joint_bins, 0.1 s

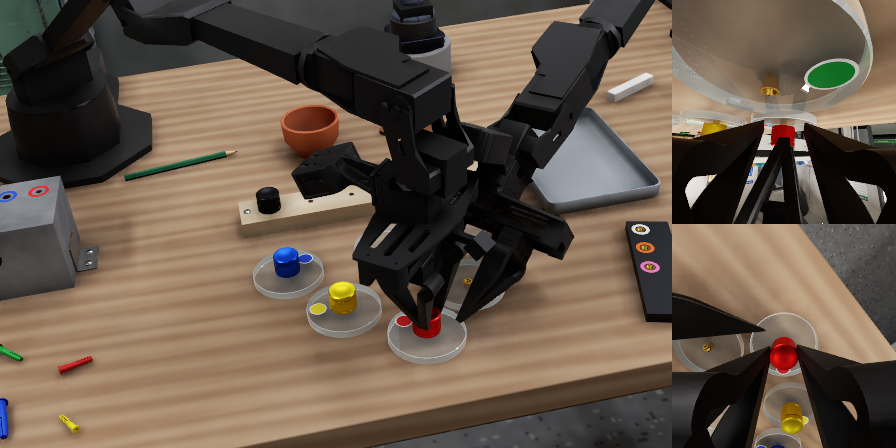R joints 37 55 37 0 87 168, 527 -125 753, 0 0 -100, 75 -66 0, 24. L joints 52 56 56 -5 14 6, 508 -103 742, 52 -63 -58, 77 63 0, 36. Camera 1090 -263 1258, -81 10 -57, 18 98 -9

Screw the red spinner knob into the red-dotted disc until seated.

128 128 128 128 128 96 149 128 128 128 128 128 128 139
